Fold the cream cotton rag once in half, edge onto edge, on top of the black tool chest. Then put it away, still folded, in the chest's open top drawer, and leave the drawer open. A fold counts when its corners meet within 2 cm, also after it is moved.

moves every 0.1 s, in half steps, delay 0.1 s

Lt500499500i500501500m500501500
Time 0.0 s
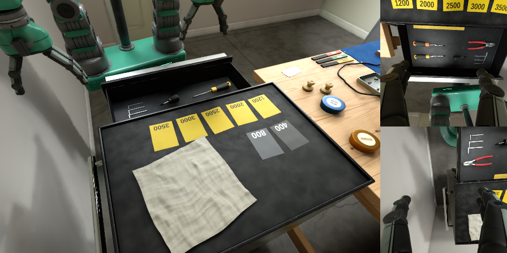C551 R414585355500600500594500535126t500425646i512574647m488574647e395505414 L513581417500600500406500465126t500575645i512426647m488426647e493502476

R506500499500504500500t500506500i500494500m500494500 L499500494500502500500t500494500i500506500m500506500
R514504493500512500500t500512500i500489500m500489500 L497504483500506500500t500488500i500512500m500512500
R523506487499520497500t500511500i500489500m500489500 L497508469497508501500t500488500i500512500m500512500
R533508484499528497500t500509499i500490499m500490499 L495512458497512501500t500490500i500511500m500511500
R541512479501536496500t500507500i500489500m500489500 L492516447497516501500t500493500i500511500m500511500
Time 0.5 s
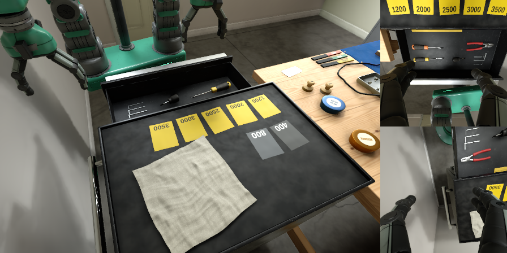C551 R419586353501600499598499522107t500437646i512561647m488561647e398506412 L512582411500600499404499471105t500562646i512440647m488440647e493503471

R548516475501542496500t500506500i500489500m500489500 L493518440496518502500t500495500i500511500m500511500
R552516473501546496500t500506500i500488500m500488500 L493520435494520501500t500495500i500511500m500511500
R552514473501546496500t500506500i500489500m500489500 L491518434494520501500t500494500i500511500m500511500
R551514471501546496500t500507500i500489500m500489500 L491520431494520501500t500493500i500511500m500511500
R552516470502546494500t500508500i500488500m500488500 L493520432494520501500t500492500i500512500m500512500
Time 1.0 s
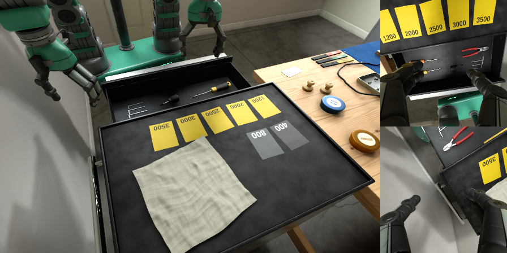C551 R433590346504600499598496480081t500447646i512544647m488544647e407511404 L510587394498600496401498489080t500553646i512456647m488456647e495509457

R552518470502548494500t500509500i500488500m500488500 L494522433494520501500t500491500i500512500m500512500
R551516471502548494500t500509500i500489500m500489500 L494522433493520500500t500491500i500511500m500511500
R551516471502546494500t500509500i500495500m500495500 L493522435494520498500t500491500i500505500m500505500
R550520469503546495500t500509500i500496500m500496500 L495522436496520499500t500491500i500504500m500504500
R550520469503546495500t500511500 L497522433494520501500t500489500
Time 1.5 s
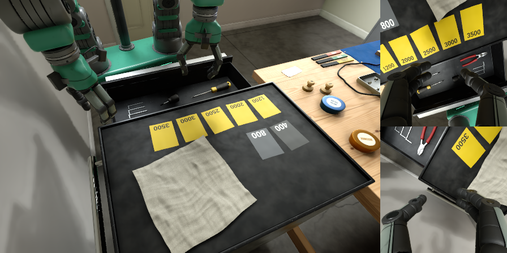C551 R447595337508600499580493440055t500460646i512532647m488532647e415518395 L508593376497600492400497508054t500540646i512468647m488468647e496518442

R550518469502546494500t500503499i500495499m500495499 L498522436493520500500t500497499i500505499m500505499
R548520468504546493500t500510498i500490498m500490498 L499526434494520498500t500490498i500509498m500509498
R548522468504546493500t500503500i500499500m500499500 L499524437494520498500t500497500i500500499m500500499
R547520466503546495500t500507499i500498499m500498499 L501526438494520498500t500493499i500502500m500502500
R547524466503546495500t500500501i500505501m500505501 L502526436493518500500t500500501i500495501m500495501
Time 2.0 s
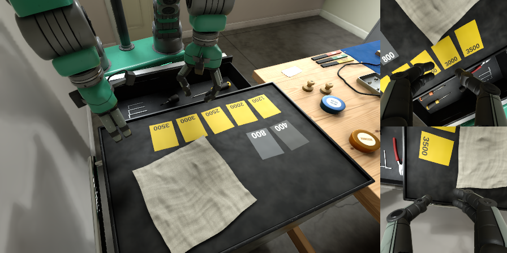C551 R460600329512599499547493412040t500470645i512526646m488526646e423527385 L508599358496599489404499527040t500530645i512473646m488473646e497529427

R545528465504546493500 L503528439493518500500t500501500i500497501m500497501
R542524463504546493500 L507530442494518498500
R534528467506542494500t500499500 L509528451496516499500
R529524471505536496500 L511528459496514499500
R520520477502528497500 L510520468496512499500
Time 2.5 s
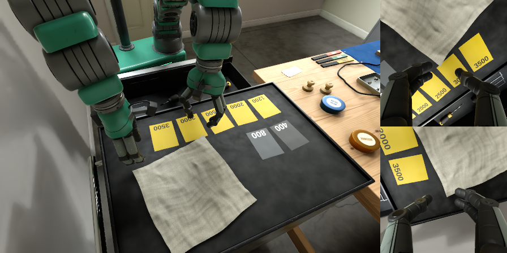C551 R471606320516599498509497400044t500469646i512530647m488530647e428537376 L510606344494599485409501541043t500531645i512471647m488471647e499543415

R514520483502520497500 L508518477497508498500
R507508490501512498500 L505510489498504499500
hold
hold
hold
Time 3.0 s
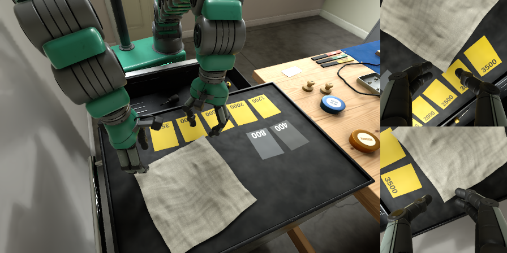C551 R473609317517599498499498400044t500469645i512530647m488530647e430540373 L511609341494599484411502545043t500531645i512471647m488471647e500547412

R501502498 L501502498
R501512496 L502512494498500499500
R503526492498500499500 L499524490
R503540488497500498500 L497540486497500498500
R503550485 L498554484
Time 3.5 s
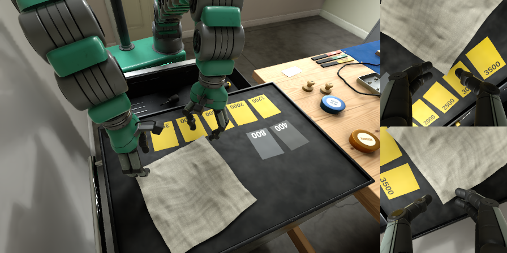C551 R473614316517598496499497400044t500469645i512530647m488530647e430542373 L511614339495598483411503545043t500531645i512471647m488471647e500548412

R502556487497500501500 L499556487499498497500
R502550489 L498548489
R502536494499500502500 L499536494500500500500
R499524497502500501500 L499524497502500501500
R500512500 L501512498
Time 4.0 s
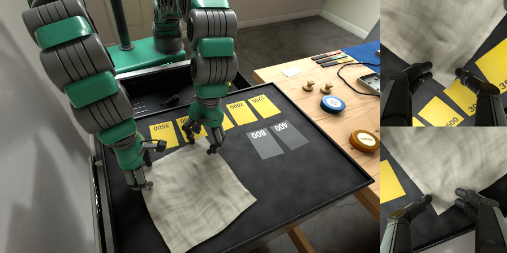C551 R474626313517599496499496400044t500469645i512530647m488530647e431548370 L511626336496599484410503544043t500531645i512471647m488471647e500553409

R500504500
hold
hold
R500504500 L500504500
hold
R500504500 L500504500
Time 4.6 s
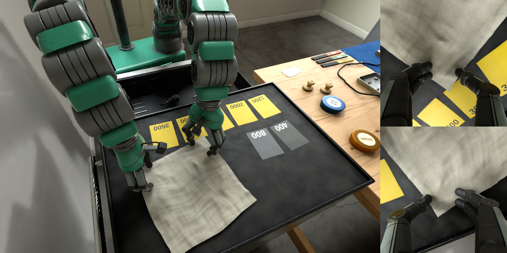C551 R474626313517599496499496400044t500469645i512530647m488530647e431548370 L511626336496599484410503544043t500531645i512471647m488470646e500554409

hold
Lm500499500
hold
Rt500503500i500497500m500497500 Lt500498500i500503500m500502500
Rt500505500i500495500m500495500 L500504500t500496500i500505500m500505500
R503506499i500495500 L499506497i500505500
R504506498503500499500t500505500i500495500m500495500 L498506496501500503500t500496500i500505500
R506506499t500505500i500495500m500495500 L498506496t500496500i500505500m500505500
R504506501503500499500t500505500i500495500 L498506496t500496500i500505500
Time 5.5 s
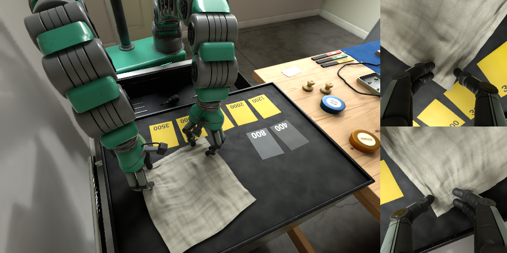C551 R474626313517599497499497400032t500475645i512523647m488524646e432549369 L511626336495599484410503544034t500527645i512477647m488474646e500555408

R504506501t500505500i500495500m500496500 L498506496501500503500t500496500i500505500
R503506499503498499500t500505500i500495500m500496501 L498506496t500496500i500505500m500504500
R506506499t500505500i500495500 L499506494t500496500i500505500
R506506499503500499500t500505500i500495500m500497501 L496506495t500496500i500505500m500503501
R506506502t500505500i500495500m500496501 L496506495t500496500i500505500m500503501
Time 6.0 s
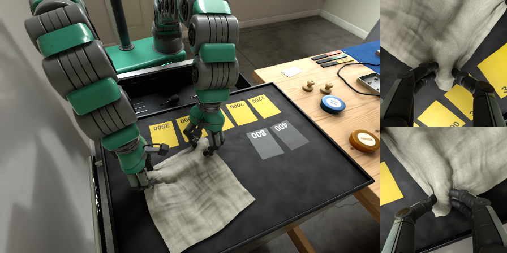C551 R475626312517599498499498400019t500482645i512516647m488519646e432550368 L511626335495599484410502544023t500521645i512484647m488478646e500556407

R506506502500500500500t500505500i500495500 L496506495500502500500t500496500i500505500m500503501
R506506502497500501500t500505500i500495500m500497501 Lt500496500i500505500m500503501
Rt500505500i500495500m500497501 L497506498500500500500t500496500i500505500m500503501
R504506501499500502500t500505500i500495500m500497501 L497506498499500497500t500496500i500505500m500503501
Rt500505500i500495500m500496501 L497506498t500496501i500506500m500503501
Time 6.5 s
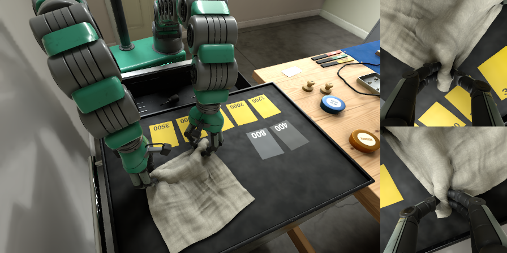C551 R476626312516599496499496400005t500489645i512509647m488513646e433550369 L510626334496599483410504544012t500515645i512491647m488482646e499557407

R503506502500500500500t500505500i500494500m500496501 L497506498t500496501i500506500m500504501
Rt500505500i500494500m500496501 Lt500495500i500506499m500504500
Rt500505500i500494500m500496501 Lt500494500i500506500m500505500
R500506500t500506500i500494499m500496501 Lt500494500m500505500
Rt500501499m500495500 L500506500t500494500i500503500
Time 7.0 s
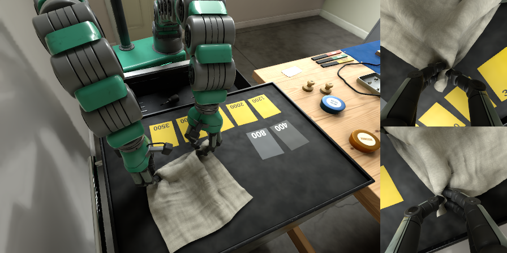C551 R477626312516599495499496400000t500493647i512506649m488508647e433550370 L510626333496599483411504545001t500510646i512497648m488487646e499557406

R500504500i500496498m500495500 L500504500t500494499m500505500
R500500500m500494500 L500500500t500498499m500505500
R499492502m500494500 L500492500m500505500
R499484502t500511496i500490496m500494497 L500484500m500505500
R500478500t500520490i500484492m500488493 L500476500m500505500
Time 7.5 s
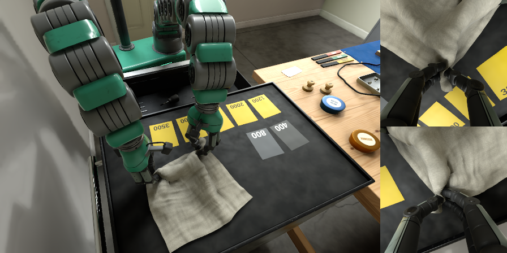C551 R477623313516599496499496400000t500492646i512505648m488504648e433549370 L510624333496599484411504545000t500510646i512497648m488493647e499557406

R500476500t500526485i500478488m500483489 L500474500m500506500
R500478500 L501476498m500506499
R500484500 L500484500t500489495i500510495m500507496
R500492500 Lt500480490i500516492m500512493
L500498500t500474485i500521488m500517490
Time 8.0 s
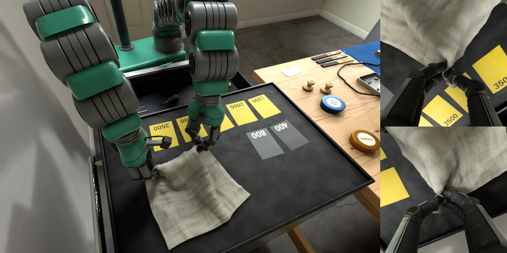C551 R476619313516599496499496400000t500493646i512504648m488504647e433548370 L510619333496599483411504545000t500509646i512497648m488497646e499557406

hold
hold
Lt500476486
R502498501
R501488506498500499500 L501490503498500499500
R502476511497502498500 L502476508497502498500
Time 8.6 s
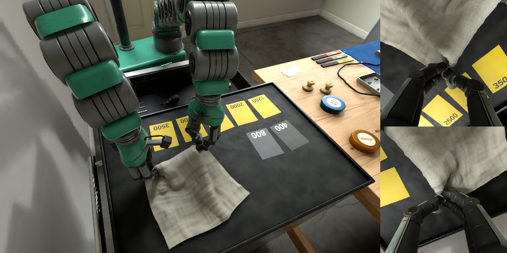C551 R477619313516599496499496400000t500493646i512504648m488504647e433547370 L510619333496599483411504545000t500508646i512497648m488497646e499556406

R501460520495504497500 L502460518495504497500
R500450529495504497500 L505448525495504497500
R500438536492504497500 L504436529492504497500
R502432540491506496500 L506432533492506497500
R502430547493508496500 L506428538493508496500
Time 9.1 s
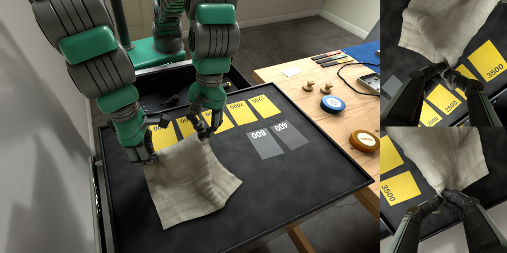C551 R477606320519598489495490401000t500493646i512504648m488504647e431533383 L511606339498597478412509547000t500508646i512497647m488497646e498540417

R501430549495508497500 L505432542493508496500
R503434550495506497500 L506436545495506497500
R504438555495506497500 L508436546495506497500
R503442560497508498500 L506442548497508498500
R502442564498508499500 L508444553498508499500
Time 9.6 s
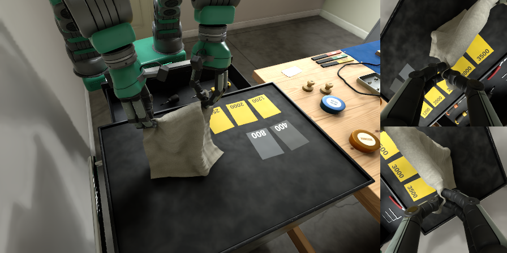C551 R478586335522596482487484402000t500493646i512504648m488504647e428518401 L513587352500596472417515553000t500508646i512497647m488497646e498524432

R503452567500508500500 L507448558498508499500
R504454570500508500500 L507456560500508500500
R507466568500508500500 L511464558500508500500
R512480561502508501500 L517482550502508501500
R513512523502506501500 L519512515502506501500
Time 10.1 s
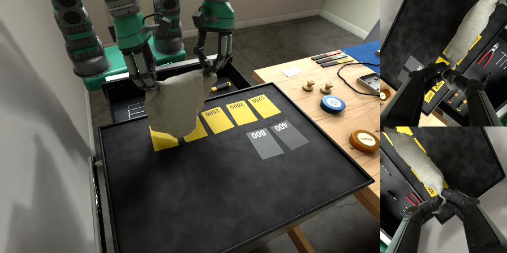C551 R479577352521596479480484403000t500493646i512504648m488504647e427509418 L515577366499596471421517558000t500508646i512498647m488497646e499513448

R517542475 L521540473
R522550442 L522550442
R525540430 L524538432
R525528427 L525530427
R525522430 L526522429
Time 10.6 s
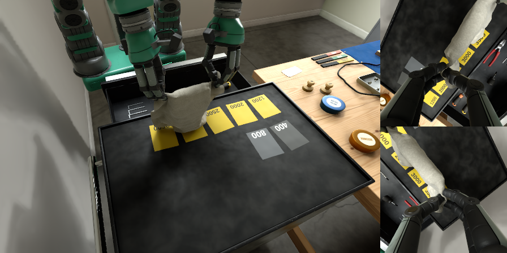C551 R485586340520596480479485403000t500493646i512504648m488504647e433518404 L522586354498596472422515560000t500508646i512498647m488497646e505525433

R525524430497500498500 L525524430497500498500
R526528429492500497500 L525530427492500497500
R525532430489500495500 L524534429488500497500
R524540432484500494500 L525538430484500494500
R524540432483500493500 L524542432483500493500
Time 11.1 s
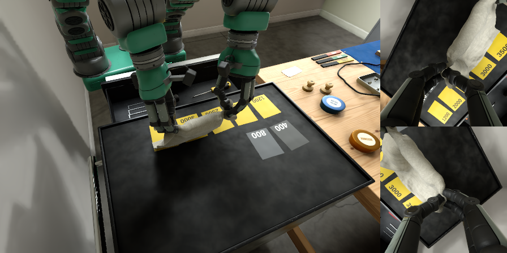C551 R492594321522594474478478405000t500493646i512504648m488504647e439531390 L529595335500594466422521559000t500508646i512498647m488497646e509544416

R523542434483500493500 L523538434483500493500
R516544455 L517542453
R505544489502500501500 L506548484503500502500
R498534511511500505500 L496536509511500505500
R493526517514500505500 L493526517514500505500e512528489
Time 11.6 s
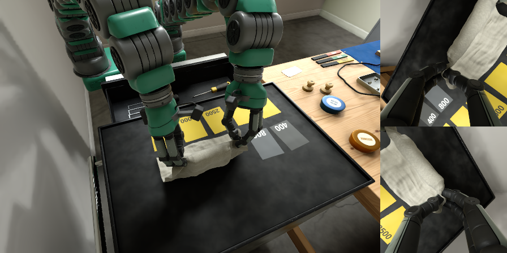C551 R495605312523593470478475406000t500493646i512504648m488504647e441539383 L532605326501593462422525558000t500508646i512498647m488497646e511557409

R493514517 L494510516508500503500e509516494
R499504509504500501500
R501500503502500501500 L499500502502500501500
hold
hold
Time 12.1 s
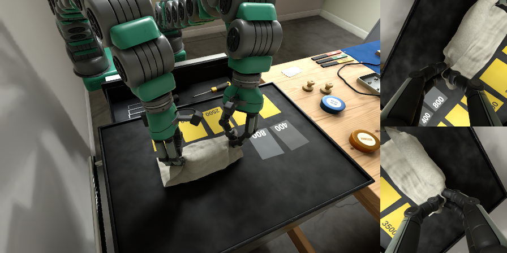C551 R494607315522594475478480404000t500493646i512504648m488504647e441539383 L531607328499594467422520559000t500508646i512498647m488497646e513561408

L499504502
hold
hold
hold
hold
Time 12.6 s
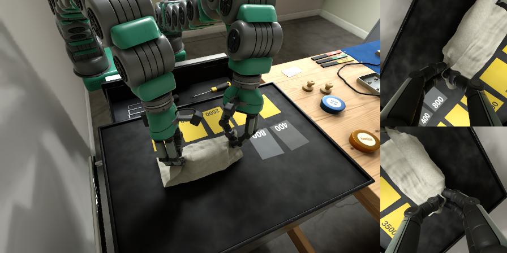C551 R494607315522594475478480404000t500493646i512504648m488504647e441539383 L531608328499595467422520559000t500508646i512498647m488497646e512560408

R499506502502498501500 L498504503502500501500
R497514505506498502500 L496512507504498501500
R494522508508498503500 L494520513508496503500
R494526513509498504500 L492526516509496504500
R492532516514496505500 L491532520511496505500
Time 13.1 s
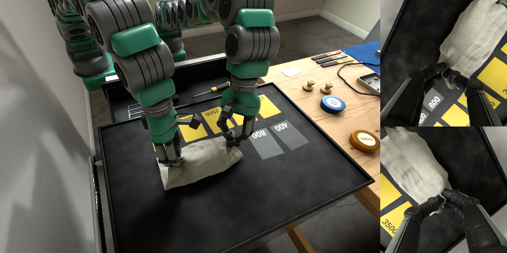C551 R493611317520596480480484403000t500493646i512504648m488504647e442541381 L530612331498596472420515558000t500508646i512498647m488497646e512558408

R490534518516496506500 L490534522514498505500
R490530518513498506500 L491532520514498505500
R492524516511500505500 L493528517513498506500
R494518513509500504500 L494516516509500504500
R496512509508500503500 L496512509506500502500e511514495
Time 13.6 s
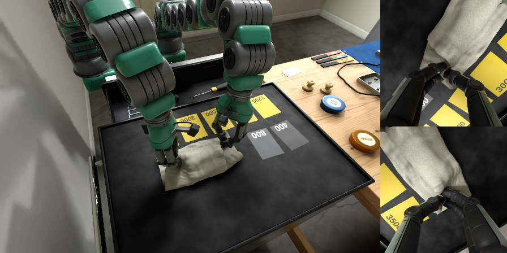C551 R491619321516598491483494402000t500493646i512504648m488504647e442546378 L528619336494598482419506558000t500508646i512498647m488497646e512562407

R497508505 L497508505504500501500
R499504502
hold
hold
R500500500
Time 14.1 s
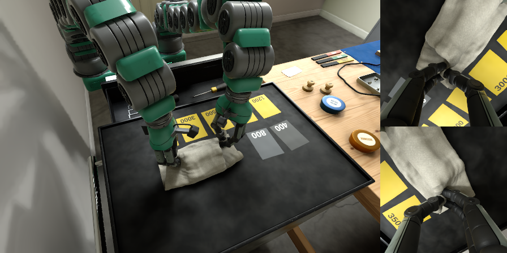C551 R491620322515599493483496402000t500493646i512504648m488504647e442546377 L527620337494599484419505558000t500508646i512498647m488497646e513563406

hold
Rt500520488i500482490m500486492 Lt500480489i500516491m500513493
Rt500503495i500499496m500502497 Lt500496496i500499497m500497498
Rt500483499i500519499m500517500 Lt500516500i500485499m500480501
Rt500476501i500525500m500524501 Lt500521500i500479499m500479500
Rt500475502i500525501m500524502 Lt500525501i500478500m500477501
Rt500487500i500514500m500514500 Lt500513500i500482500
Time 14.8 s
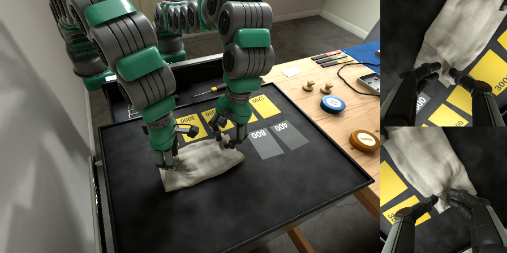C551 R491620322515599493483496402034t500473646i512525647m488524647e442546377 L527620337494599484419505558030t500526645i512480646m488478646e513563406

Rt500496500i500505500
Ri500501500 Li500495500m500497500
hold
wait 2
L500498500
hold
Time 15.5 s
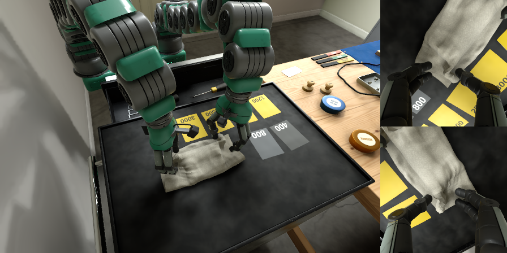C551 R491620322515599493483496402044t500469646i512530647m488530646e442546377 L527620337494599484419505558044t500531645i512470646m488470646e513563406

hold
R499496502 L499498502
R496492502 L499494504501500503500
R494490506501500498500 L502488508
R493488507 L502488511
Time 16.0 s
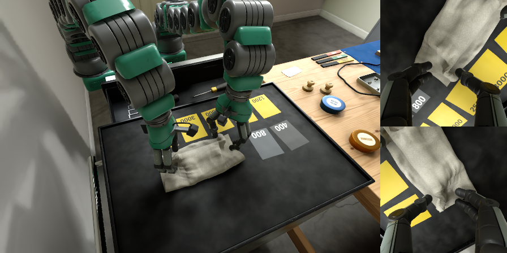C551 R490618323516599494483497402044t500469646i512530647m488530646e442545378 L527618338493599484419503558044t500531645i512470646m488470646e514563407

R490486508 L499484512
R490484508503500499500 L501486513502500501500
R493484507 L502482511501500503500
R494486506 L501486510
R495490504 L500490507
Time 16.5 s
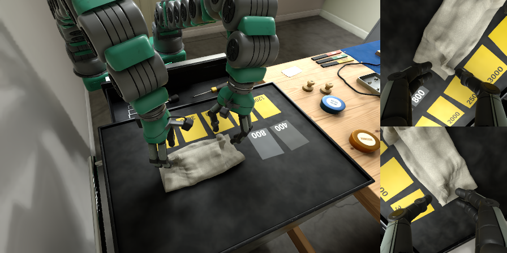C551 R487614325516599495483498402044t500469646i512530647m488530646e440542379 L527614341492598485419502558044t500531645i512470646m488470646e514557410

hold
hold
hold
R500502500500498500500 L499502502500492500500
R497504501501498503500 L498504503503482499500
R494504501502498504500 L497504508503470499500
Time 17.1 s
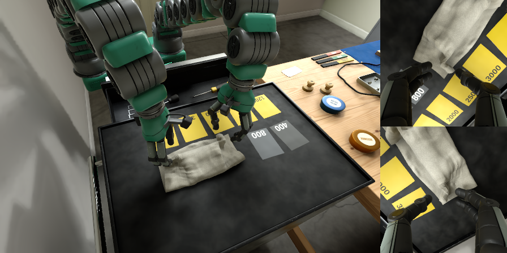C551 R487614325516599495483498401044t500469646i512530647m488530646e439542379 L527614341492599485417502555044t500531645i512470646m488470646e513555411

R492506502502498504500 L497506508503460499500
R491506503501496506500 L498504511503454499500
R489508502503496507500 L495508511504450501500
R489508502503496507500 L498508511504446501500
R489510502503496507500 L497508512504446501500
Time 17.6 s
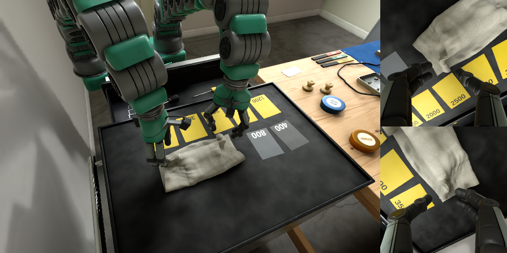C551 R485616325512599498486499401044t500469646i512530647m488530646e440543378 L527616344498599486402500518044t500531645i512470646m488470646e508550413

R489508502502496508500 L497508512504446501500
R490508501503496507500 L496504509504448501500
R492508502503496507500 L496504507504454501500
R492506502 L497504508503460499500
R493504500502498504500 L498504506503468499500
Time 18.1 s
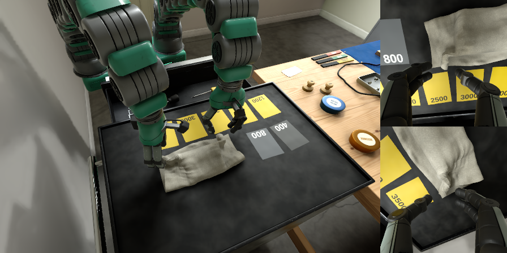C551 R482618326505600500490500401044t500469646i512530647m488530646e441545377 L526618347503600491405500468044t500531645i512470646m488470646e504548413

R496504499 L499502504503478499500
R498504499501500503500 L501504503
L499500502500496500500
R500500500
L500500500
